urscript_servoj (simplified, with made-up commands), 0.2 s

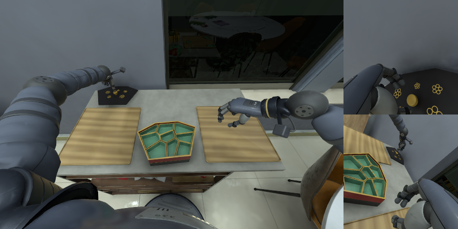R joints 57 60 -54 123 87 -56 -8, 453 -128 1022, 6 18 -98, 43 88 19, 23, tips 15 28 124, 24 66 126, 7 66 125, -10 41 66, -21 39 60. L joints 83 44 -114 42 68 -39 64, 701 563 878, 7 7 -100, -73 -68 -10, 43, tips 15 -18 125, 24 -76 125, 7 -76 125, -10 -40 66, -21 -40 59. Torso joints 712. Base. Head 13 51. Camera 124 17 1418, 62 14 -77, 22 -97 0
right: servoj([0.9911, 1.0499, -0.9500, 2.1466, 1.5229, -0.9787, -0.1454])
right: rq_move(193)
right: set_thumb([0.015, 0.028, 0.124])
right: set_index([0.024, 0.066, 0.126])
right: set_middle([0.007, 0.066, 0.125])
right: set_ring([-0.010, 0.041, 0.066])
right: set_little([-0.021, 0.039, 0.060])
left: servoj([1.4509, 0.7766, -1.9949, 0.7282, 1.1886, -0.6730, 1.1088])
left: rq_move(140)
left: set_thumb([0.015, -0.018, 0.125])
left: set_index([0.024, -0.076, 0.125])
left: set_middle([0.007, -0.076, 0.125])
left: set_ring([-0.010, -0.040, 0.066])
left: set_little([-0.021, -0.040, 0.059])
set_torso([0.712])
set_base([0.000, 0.000, 0.0000])
set_head([0.2262, 0.8860])

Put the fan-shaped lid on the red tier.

right: set_thumb([0.015, 0.027, 0.124])
right: set_ring([-0.010, 0.041, 0.065])
right: set_little([-0.022, 0.039, 0.059])
left: servoj([1.4089, 0.7513, -1.9831, 0.6779, 1.1931, -0.6499, 1.1101])
left: rq_move(139)
left: set_thumb([0.015, -0.017, 0.125])
left: set_ring([-0.010, -0.040, 0.065])
left: set_little([-0.021, -0.040, 0.060])
set_base([0.000, 0.000, -0.0002])
set_head([0.2242, 0.8858])
